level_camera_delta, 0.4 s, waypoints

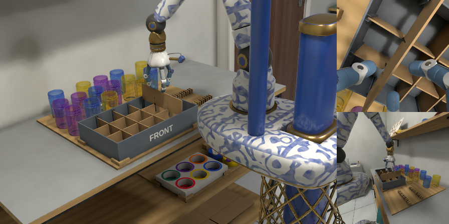R -64 633 1562, 1 100 3, -71 3 -70, 46, tips 0 -32 146, 26 16 147, -26 15 147. Base. Camera 803, -2 43 90, 100 5 0

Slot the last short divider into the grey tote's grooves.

R504507521496501501512t500496500i506503500m494503500 B500500500
